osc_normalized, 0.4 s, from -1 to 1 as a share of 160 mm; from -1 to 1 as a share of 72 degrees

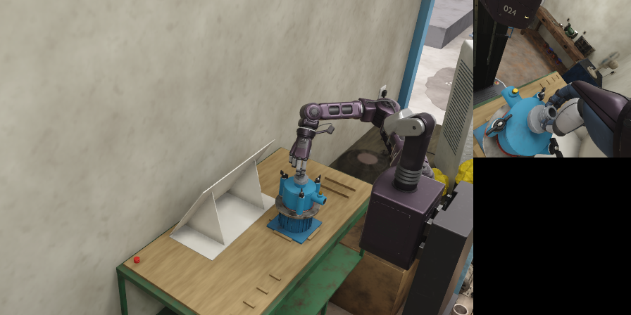R 424 -123 255, 0 0 -100, -30 95 0, 19, tips 13 23 104, 20 55 106, 6 55 105, -8 34 55, -18 33 50. Base. Camera -239 1192 1238, 49 -68 -54, -80 -60 5

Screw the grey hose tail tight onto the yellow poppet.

[0.005, -0.005, -0.002, -0.001, 0.001, -0.344, 0.98, 0.004, 0.067, -0.022, -0.006, -0.023, -0.010, -0.001, -0.018, -0.014, 0.000, 0.000, -0.019, -0.002, -0.001, -0.010, 0.000, 0.000, 0.000]
